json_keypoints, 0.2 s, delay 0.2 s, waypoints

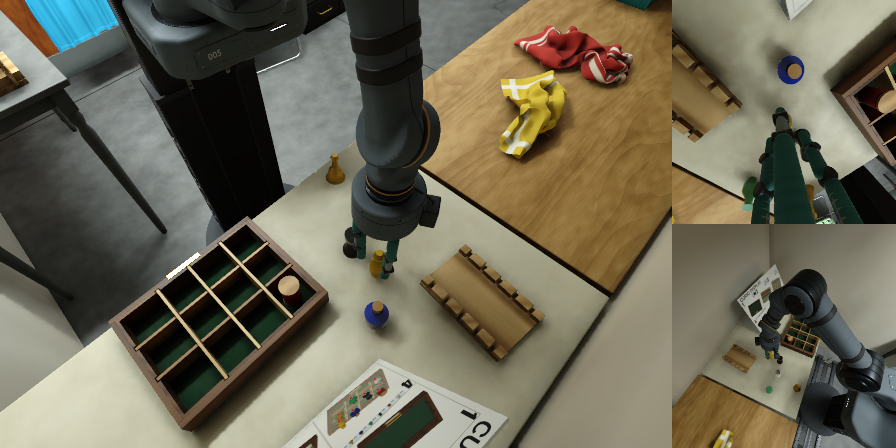R 560 28 65, 0 0 -100, 14 -99 0, 48. Base. Camera 780 -206 672, -45 30 -84, 59 80 -3
{"arm": {"points": [559.8, 28.1, 185.1, 554.9, 61.3, 65.0, 564.6, -5.9, 65.2]}, "base": [0.0, 0.0, 0.000]}

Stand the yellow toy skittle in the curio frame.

{"arm": {"points": [560.4, 28.7, 185.5, 557.8, 42.0, 65.4, 561.8, 14.4, 65.5]}, "base": [0.0, -0.4, 0.001]}
